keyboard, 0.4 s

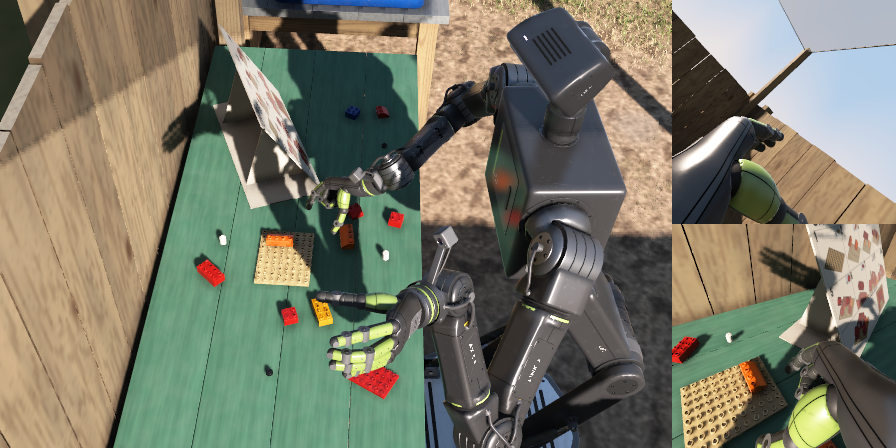R -10 1417 1297, -44 82 -36, -63 0 78, 53, tips 15 1 124, 15 94 125, 6 43 74, -10 41 66, -21 39 59. L 8 890 630, -98 -16 -11, -16 35 92, 96, tips 15 12 123, 21 -106 124, 4 -106 125, -13 -107 122, -28 -104 102. Base. Camera 1512, 1 74 67, 100 -2 0

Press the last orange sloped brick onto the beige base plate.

R> d35 f7 s2 k1 e15 j1
